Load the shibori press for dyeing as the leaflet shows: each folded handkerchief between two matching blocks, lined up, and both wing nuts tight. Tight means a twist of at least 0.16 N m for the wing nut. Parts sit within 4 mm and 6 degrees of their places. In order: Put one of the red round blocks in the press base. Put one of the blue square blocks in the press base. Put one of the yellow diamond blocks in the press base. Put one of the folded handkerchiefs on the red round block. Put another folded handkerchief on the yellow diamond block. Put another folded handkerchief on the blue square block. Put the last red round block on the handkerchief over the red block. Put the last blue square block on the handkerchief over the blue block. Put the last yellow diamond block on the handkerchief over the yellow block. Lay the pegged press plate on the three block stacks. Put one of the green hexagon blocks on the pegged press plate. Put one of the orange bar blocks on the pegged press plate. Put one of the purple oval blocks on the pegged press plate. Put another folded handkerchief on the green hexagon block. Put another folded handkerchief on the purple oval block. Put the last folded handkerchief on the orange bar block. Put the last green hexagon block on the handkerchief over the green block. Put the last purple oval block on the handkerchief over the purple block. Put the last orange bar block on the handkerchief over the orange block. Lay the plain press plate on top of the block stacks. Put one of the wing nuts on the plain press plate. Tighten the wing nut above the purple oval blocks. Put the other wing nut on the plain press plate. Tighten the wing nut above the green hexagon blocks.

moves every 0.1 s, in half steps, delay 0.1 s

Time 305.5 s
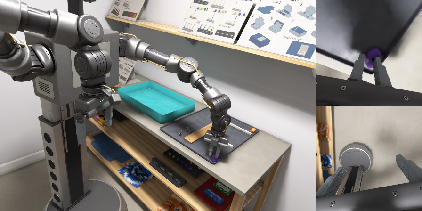C526 R461597397500600500458500409110e409508368 L587676480504600497586495449021e544578520

L497504501
L490504509
L484504517
L482504523
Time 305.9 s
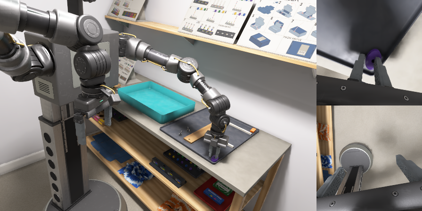C526 R461597396500600500458500409110e409508368 L587677480506600497586494449021e545578521

L482504523
L486504514
L493500506
L497490501
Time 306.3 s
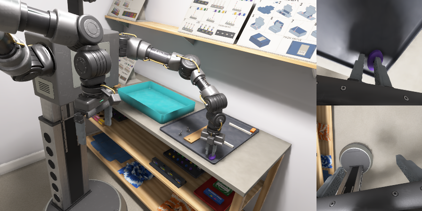C526 R461597397500600500458500409110e409508368 L584677484506600497586493449021e547576528

L500476500502500501523
L503464499501502503500
L503462497502506505500
L510472491503512508500
